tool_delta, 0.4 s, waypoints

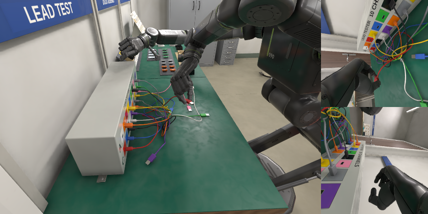R -185 238 716, -83 42 -37, 21 -38 -90, 6, tips 17 32 106, 18 62 108, 6 43 74, -10 40 66, -21 39 59. L 89 313 506, 29 81 -51, 87 0 50, 2, tips 19 -36 124, 16 -60 125, 7 -45 62, -10 -43 56, -22 -41 51. Base. Camera 431, -1 56 83, 100 2 0

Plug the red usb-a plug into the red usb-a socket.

R500500500500500500499t500499500i500500500m500500500r500500500l500500500 L496482496517500523498t498475489i505527487m500500500r500500500l501500500
